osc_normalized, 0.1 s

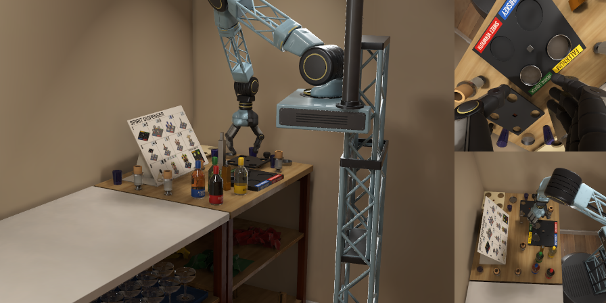R 458 -405 123, 3 0 -100, 90 44 2, 78, tips 0 -52 176, 30 48 178, 0 49 178, -30 48 178. Base. Camera -310 2367 827, 28 -93 -24, -96 -29 1

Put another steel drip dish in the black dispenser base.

[0.035, -0.066, 0.139, 0.009, -0.001, -0.051, 0.00, 0.000, 0.000, 0.000, 0.000, 0.000, 0.000, 0.000, 0.000, 0.000, 0.000, 0.000, 0.000, 0.000, 0.000, 0.000]
